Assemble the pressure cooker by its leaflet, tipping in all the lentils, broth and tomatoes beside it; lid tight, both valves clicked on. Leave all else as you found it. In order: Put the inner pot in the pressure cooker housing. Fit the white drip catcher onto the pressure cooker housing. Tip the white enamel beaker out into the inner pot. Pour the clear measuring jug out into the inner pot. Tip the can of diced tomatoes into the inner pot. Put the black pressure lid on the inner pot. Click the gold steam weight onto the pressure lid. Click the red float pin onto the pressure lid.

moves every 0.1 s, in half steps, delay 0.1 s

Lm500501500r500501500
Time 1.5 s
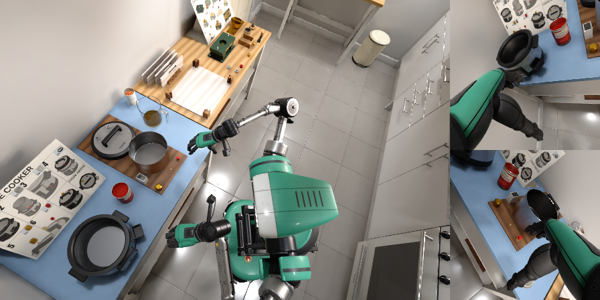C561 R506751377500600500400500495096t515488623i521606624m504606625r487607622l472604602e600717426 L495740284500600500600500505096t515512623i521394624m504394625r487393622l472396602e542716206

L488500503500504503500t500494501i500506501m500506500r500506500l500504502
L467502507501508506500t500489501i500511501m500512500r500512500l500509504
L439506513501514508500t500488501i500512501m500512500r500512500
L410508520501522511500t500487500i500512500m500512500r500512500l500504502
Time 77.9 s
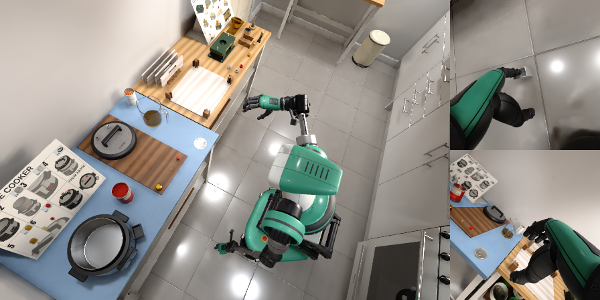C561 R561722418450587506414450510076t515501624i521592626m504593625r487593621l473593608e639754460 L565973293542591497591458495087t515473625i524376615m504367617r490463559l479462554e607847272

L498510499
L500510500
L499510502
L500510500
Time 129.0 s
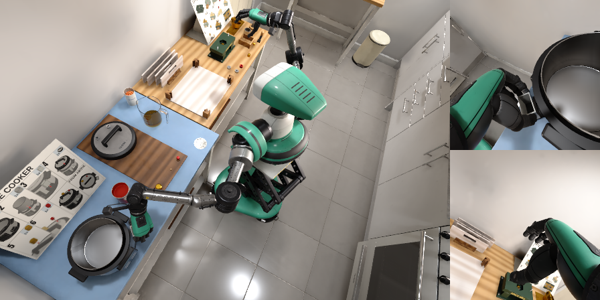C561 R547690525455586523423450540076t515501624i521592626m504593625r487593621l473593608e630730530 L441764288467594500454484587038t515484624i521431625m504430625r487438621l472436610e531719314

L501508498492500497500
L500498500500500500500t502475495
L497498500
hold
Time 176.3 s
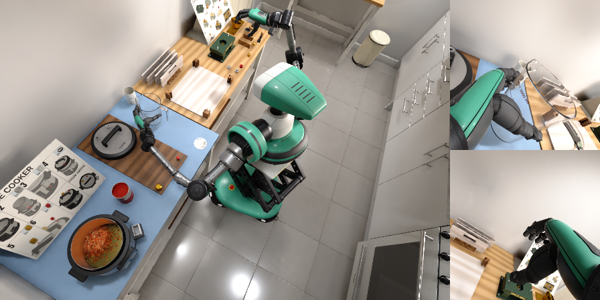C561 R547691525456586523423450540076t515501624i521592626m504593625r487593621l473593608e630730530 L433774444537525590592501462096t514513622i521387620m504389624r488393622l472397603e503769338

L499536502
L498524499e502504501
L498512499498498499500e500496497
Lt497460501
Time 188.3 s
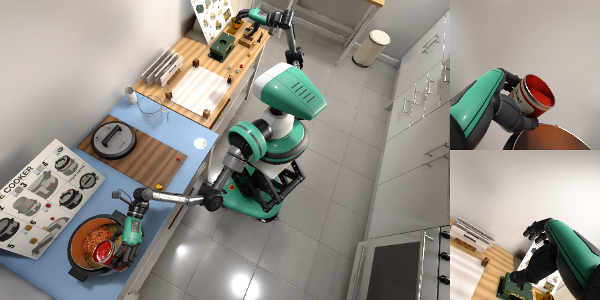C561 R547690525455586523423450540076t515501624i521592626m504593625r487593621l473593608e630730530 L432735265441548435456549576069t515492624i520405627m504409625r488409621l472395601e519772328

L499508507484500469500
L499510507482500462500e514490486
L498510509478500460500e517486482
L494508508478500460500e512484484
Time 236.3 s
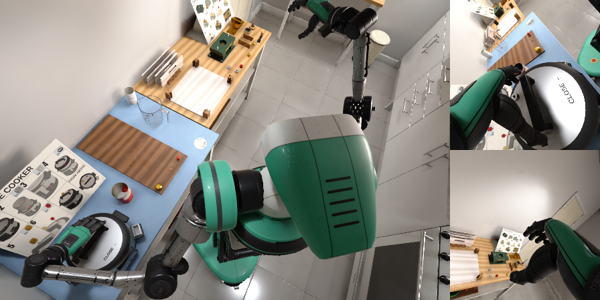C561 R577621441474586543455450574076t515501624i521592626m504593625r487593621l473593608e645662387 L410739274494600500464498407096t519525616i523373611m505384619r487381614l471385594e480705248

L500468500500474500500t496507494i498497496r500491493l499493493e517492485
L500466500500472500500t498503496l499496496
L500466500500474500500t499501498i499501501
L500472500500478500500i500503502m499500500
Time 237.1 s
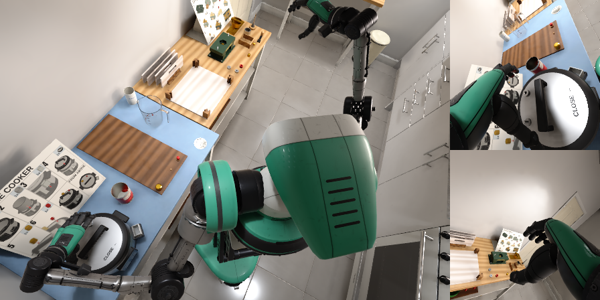C561 R577620440474586543455449574076t515501624i521592626m504593625r487593621l473593608e645662387 L410729274494600498491497400096t515533609i521373610m504372611r487372607l470377586e484704245

hold
hold
hold
L500502500
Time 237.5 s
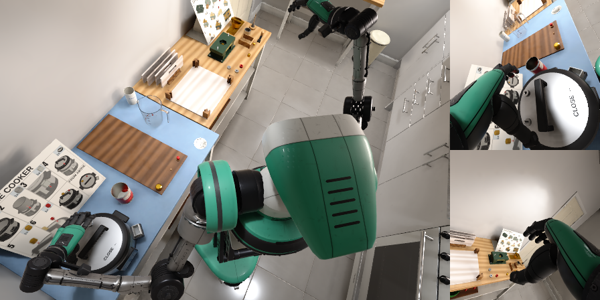C561 R577620440474586543455449574076t515501624i521592626m504593625r487593621l473593608e645662387 L410729274494600498491497400096t515533609i521373610m504372611r487372607l470377586e484704245

hold
hold
hold
L512500517500504500500t500495505i500507505m500506505r500505505l502505506
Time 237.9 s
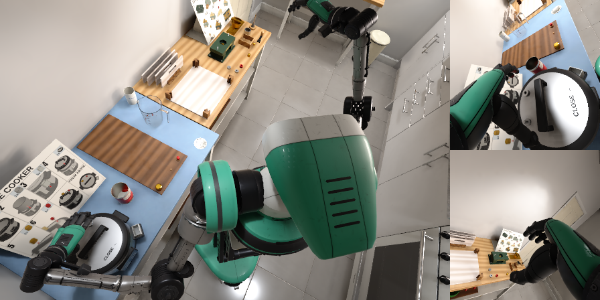C561 R577620440474586543455449574076t515501624i521592626m504593625r487593621l473593608e645662387 L410729274494600498491497400096t515533609i521373610m504372611r487372607l470377586e484705245

L526500541500510500500t500490508i500512509m500512509r500511509l502510510
L543498568501518498500t500489508i500513509m500513509r500512509l501511510
L555498588501524498500t500492505i500512508m500513508r500513508l500511509
L566498604500528497500t500495502i500512507m500513506r500513507l500511508e511498493
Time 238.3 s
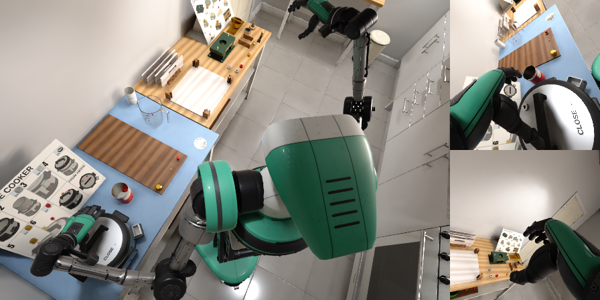C561 R577620440474586543455449574076t515501624i521592626m504593625r487593621l473593608e645662387 L418729288494600499478498402096t515522618i521387620m504386621r487385617l472389598e487708247

L571500613500532497500t500497501i500512505m500512504r500512504l500510506e502492491
L574504615502532497500t500496502i500513503m500511502r500512502l501510506
L573512614502532497500t500493504i500510501m500511501r500511500
L566538606501534496500t500492504i500510500m500512500r500513500
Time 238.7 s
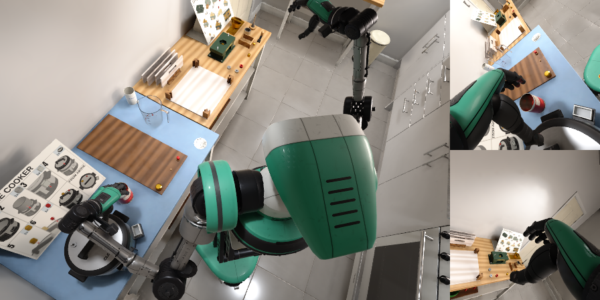C561 R577620440474586543455449574076t515501624i521592626m504593625r487593621l473593608e645662387 L436732315496600500453498412096t515515621i521404625m504403625r488403621l472402606e486708248

L561566597501536496500t500490504i500512500m500512500r500513500l500504502
L552592582501534498500t500489502i500505500m500506500r500506500l500508503
L543608571501532498500t500491501i500505500m500505500r500505500l500509503
L540616562501532498500t500490500i500503500m500503500l500503501
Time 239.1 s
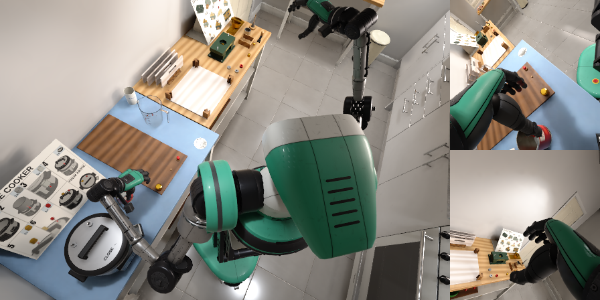C561 R577620440474586543455449574076t515501624i521592626m504593625r487593621l473593608e645662387 L447752332498600500433499426074t515503624i521413625m504413625r488413621l472411609e482712254

L536618557501532498500t500489500m500503500l500503500
L531612551501528498500t500496501i500503500l500502500
L528600545501524498500t501482500i500510499m500506499
L521576535501520498500t500497500i500499500m500501500
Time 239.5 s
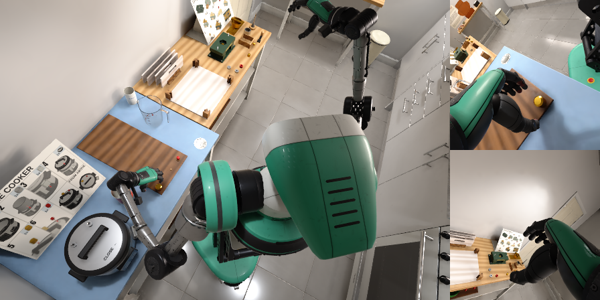C561 R577620441474586543455449574076t515501624i521592626m504593625r487593621l473593608e645662387 L454775343500600500419500441054t515488625i521421625m504418625r488415621l472413609e478716263

L513550523500514500500t500501499i500497500m500499500
L507524511t500504499
L503508502
hold
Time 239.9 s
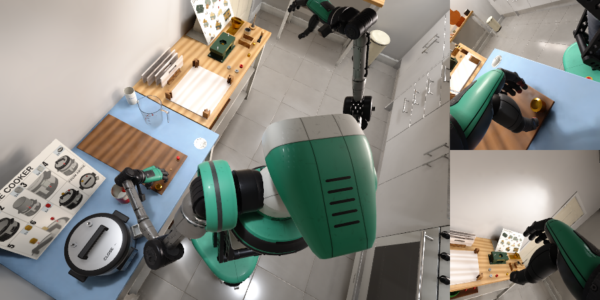C561 R577620440474586543455449574076t515501624i521592626m504593625r487593621l473593608e645662387 L456780345500600500417500445060t515491624i521416625m504416625r488415621l472413609e477718266

hold
L501518496t500496500i500503500m500503500r500503500l500504500
L502538491t500494500i500505500m500505500r500505500l500506500
L501544493t500494500i500505500m500505500r500505500l500506500
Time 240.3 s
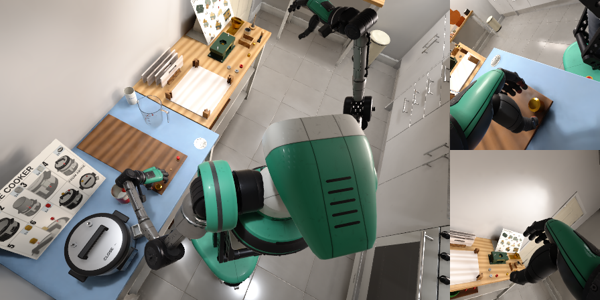C561 R577620440474586543455449574076t515501624i521592626m504593625r487593621l473593608e645662387 L456784344500600500417500445055t515488624i521418625m504418625r488417621l472417609e478719267

L500540497t500495500i500505500m500505500r500505500l500506500
L501524498t500496500i500505500m500505500r500505500l500506500
L501508498t500497500i500505500m500505500r500505500l500506500
Lt500496500i500505500m500505500r500505500l500506500
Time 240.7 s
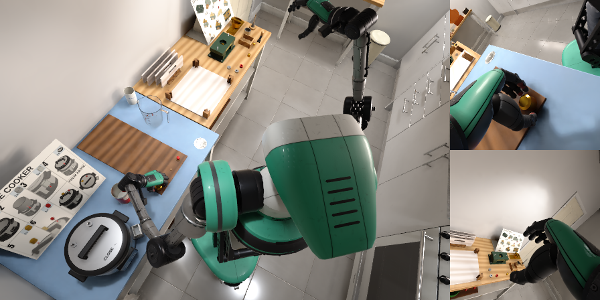C561 R577620440474586543455449574076t515501624i521592626m504593625r487593621l473593608e645662387 L456789343500600500417500445042t515482624i521425625m504425625r488424621l472425609e478719268

Li500505500m500505500r500505500l500506500
Lt500496500i500504500m500505500r500505500l500505500
Lt500496500i500504500m500505500r500505500l500505500
Lt500496500i500504500m500505500r500504500l500505500
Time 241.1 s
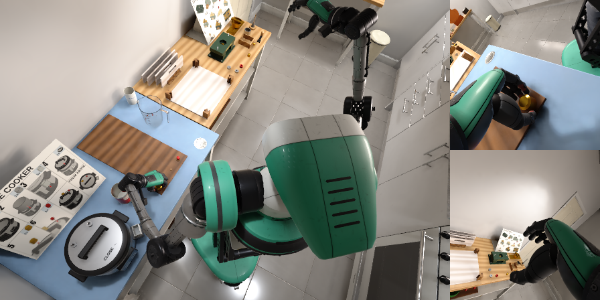C561 R577620440474586543455449574076t515501624i521592626m504593625r487593621l473593608e645662387 L456789343500600500417500445031t515478624i521431625m504431625r488431621l472432609e478719268

Lt500496500i500504500m500505500r500504500l500505500
Lt500496500i500504500m500505500r500504500l500505500
Lt500496500i500504500m500502500r500504500l500505500
Lt499501500i500505500m500499500r500504500l500505500
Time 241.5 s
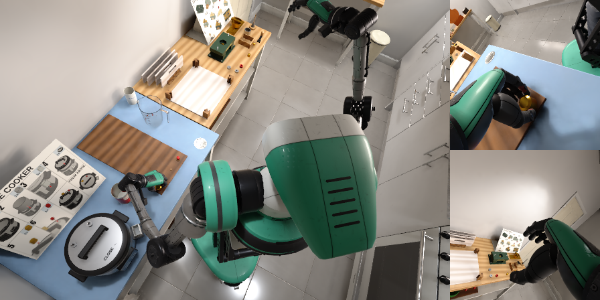C561 R577620440474586543455449574076t515501624i521592626m504593625r487593621l473593608e645662387 L456789343500600500417500445026t516475625i521434625m504434626r488435621l472438609e478719268

Lt500495499i500502499m500502499r500505500l501500500
Lt501485496i500506498m500505498
Lt502480495i500507498m500506498l500498500
L500496500t501484496
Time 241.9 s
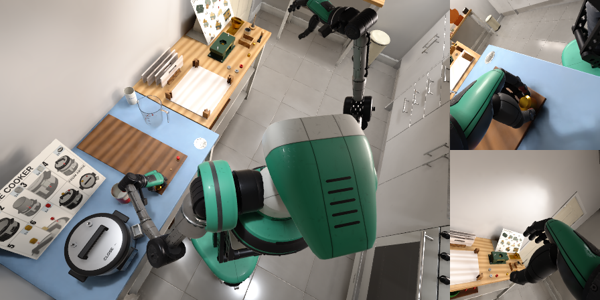C561 R577620440474586543455449574076t515501624i521592626m504593625r487593621l473593608e645662387 L456789343500600500417500445023t516473624i521435625m504435625r488440621l473438609e478719268

L498478499t501484496i499508498
L495456496500498500500t501485496i499509497
L485430483500486500500m501507498
L475410470500474500500t501483495i500510497
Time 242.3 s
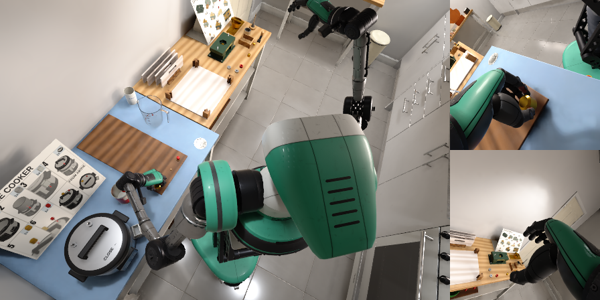C561 R577621441474586543455450574076t515501624i521592626m504593625r487593621l473593608e645662387 L453778341500600500421500439023t516473624i521435625m504434626r488440621l472438609e478717264

L465396457500466500500t501481494i500511497
L462386452501462498500t502478493i500512496m500508497
L459384449501460498500i499512496
L457384451500458500500m500509496
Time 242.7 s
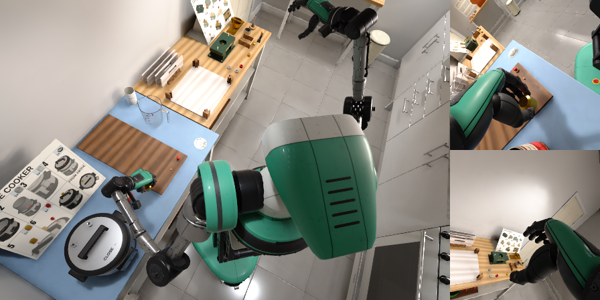C561 R577620440474586543455449574076t515501624i521592626m504593625r487593621l473593608e645662387 L445754331500600501441501419023t516472624i521435625m503434626r488440621l472438609e483712254

L454388445498458499500
L447394438498456499500
L436410426498454499500
L429428415500454500500
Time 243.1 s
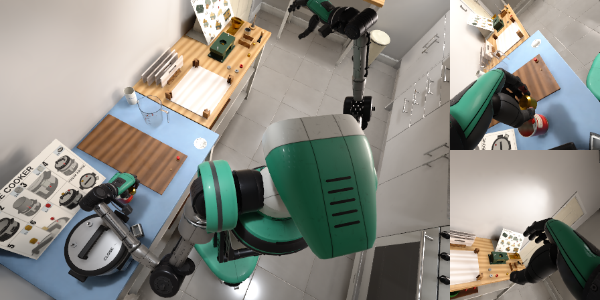C561 R577620441474586543455449574076t515501624i521592626m504593625r487593621l473593608e645662387 L434734319500600500466500406022t516473624i521435625m503435625r488440621l472438609e485709248

L421450406500454500500
L415468401500454500500
L413484400500456500500
L413496397498458499500
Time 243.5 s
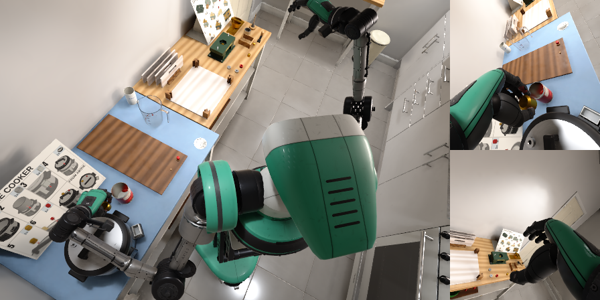C561 R577620440474586543455449574076t515501624i521592626m504593625r487593621l473593608e645662387 L417727299499600501499501400022t516473624i521435625m503435625r488440621l472438609e485706246

L411504396498458499500
L413508400500458500500
L423516410499460502500
L439524426499464502500
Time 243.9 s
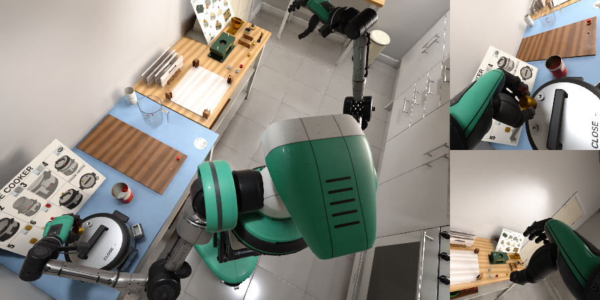C561 R577620440474586543455449574076t515501624i521592626m504593625r487593621l473593608e645662387 L399728278500600501529501404022t516473624i521435625m503435625r488440621l472438609e481703245

L461530453499472502500
L481532479499480502500
L495522493
L500508497
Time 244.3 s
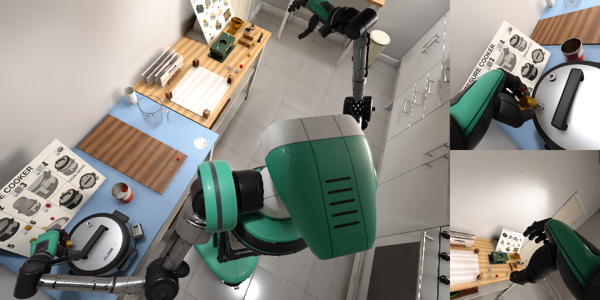C561 R577620440474586543455449574076t515501624i521592626m504593625r487593621l473593608e645662387 L393734272500600501543501410022t516473624i521435625m503435625r488440621l472438609e481704246

hold
hold
L504510501499498502500t500478493m501508497
L508522503
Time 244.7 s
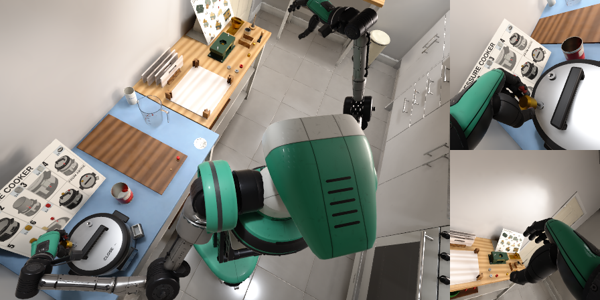C561 R577620440474586543455449574076t515501624i521592626m504593625r487593621l473593608e645662387 L393735272499600500544500410023t516473624i521435625m503435625r488440621l472438609e482704246

L506524502497498500500
L502518501
L500516500
L500518500
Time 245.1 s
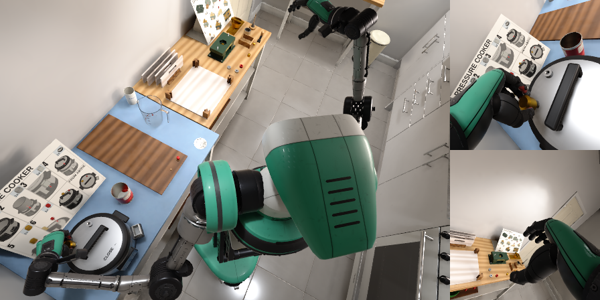C561 R577620440474586543455449574076t515501624i521592626m504593625r487593621l473593608e645662387 L394740272499600499544499410023t515472624i521435625m504434625r488440621l472438609e483706247

L500518500
L503520500500500500500
L501520498
Lt503478493
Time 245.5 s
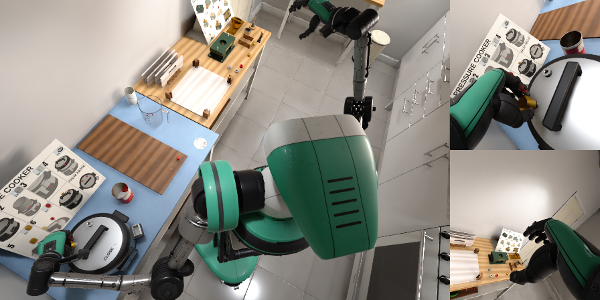C561 R578621440474586543456449574076t515501624i521592626m504593625r487593621l473593608e645662387 L394741272498600499544501410022t514473624i521436624m504435625r488440621l472438609e484706247

L498518499
hold
hold
L500508500
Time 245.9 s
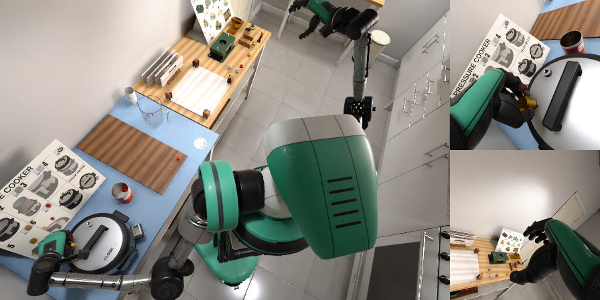C561 R578621440474586543456449574076t515501624i521592626m504593625r487593621l473593608e645662387 L394741272498600499544500410022t514473624i521436624m504435624r488440621l472438609e484706247

L500500500
L498496499
L500494500
L502492504
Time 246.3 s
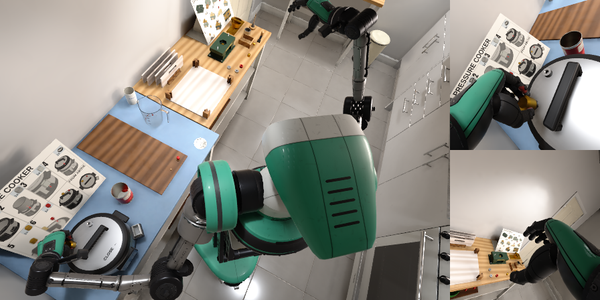C561 R577620440474586543455449574076t515501624i521592626m504593625r487593621l473593608e645662387 L394740272499600499544500410023t515473624i521436625m504434625r488440621l472438609e484706247

L502492507
hold
hold
hold
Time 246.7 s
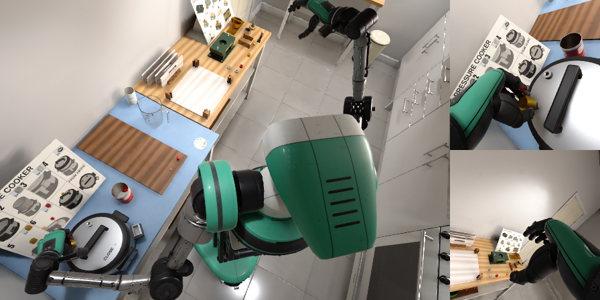C561 R577620440474586543455449574076t515501624i521592626m504593625r487593621l473593608e645662387 L394739273499600499544500410023t515473624i521436625m504434625r488440621l472438609e484706247

L499504502
L499508502t504478493
L500512500
L500512500
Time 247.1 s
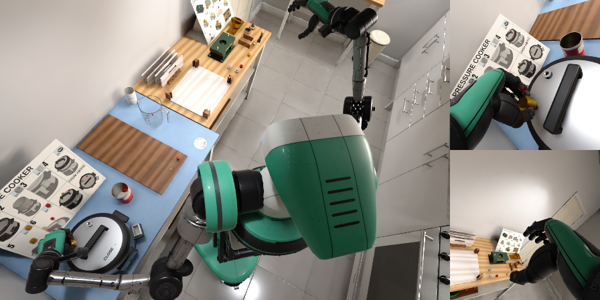C561 R577620440474586543455449574076t515501624i521592626m504593625r487593621l473593608e645662387 L394741273499600499544500410023t516473624i521435625m504435625r488440621l472438609e484706247

L502512501
L502512501
hold
hold
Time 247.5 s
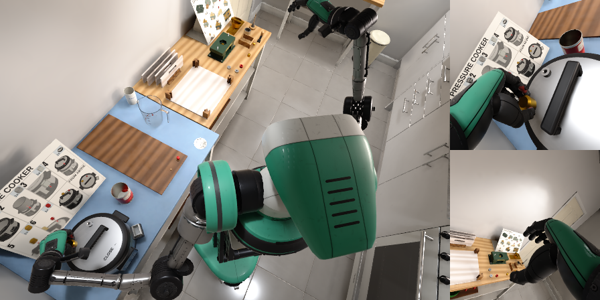C561 R577620440474586543455449574076t515501624i521592626m504593625r487593621l473593608e645662387 L394743273499600499544500410022t516473624i521435625m504435625r488440621l472438609e484707248

hold
Lt501489498i500506499m500504499
Lt501500500i500501500m500501500
Lt500501500i500499500m500499500r500499500l500499500
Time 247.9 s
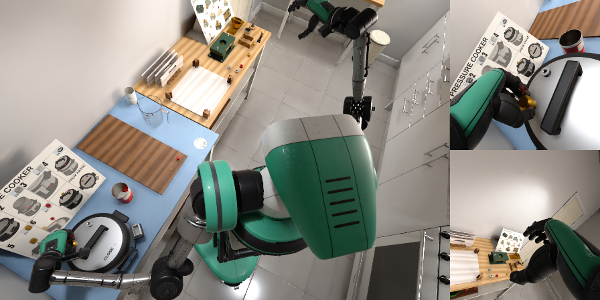C561 R577620440474586543455449574076t515501624i521592626m504593625r487593621l473593608e645662387 L394743273499600499544500410024t516474624i521435625m504434625r488440621l472438609e484707248

Lt500501500i500499500m500498500r500498500l500498500
Lt500501500i500498500m500498500r500497500l500497500
Lt500502500i500497500m500497500r500496500l500496500
Lt500507500i500492500m500493500r500489500l500489500
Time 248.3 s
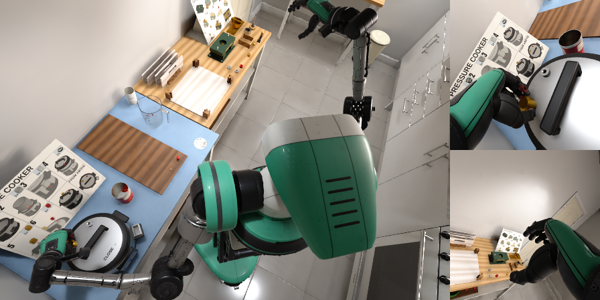C561 R577620440474586543455449574076t515501624i521592626m504593625r487593621l473593608e645662387 L394743273499600499544500410030t516476624i521431625m503431625r488436621l472434609e484707248

Lr500488500l500488500
Lr500490500l500490500
L500500500i500498500
hold
